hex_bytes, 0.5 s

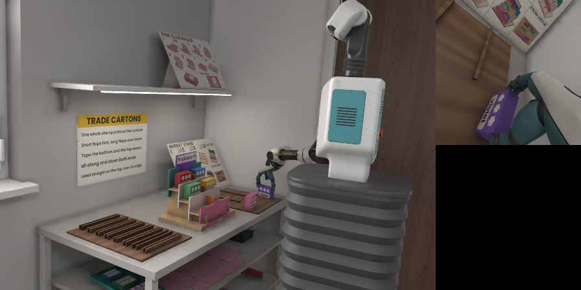R 285 507 2038, 11 99 11, -70 0 72, 79, tips 16 1 125, 24 95 126, 6 95 125, -10 41 58, -21 39 53. Base. Camera 575, 1 15 99, 100 -6 0

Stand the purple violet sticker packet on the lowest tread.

7D07FF6E18008008005338008008008008008008008008007F581F7EA7F68187EB800800800
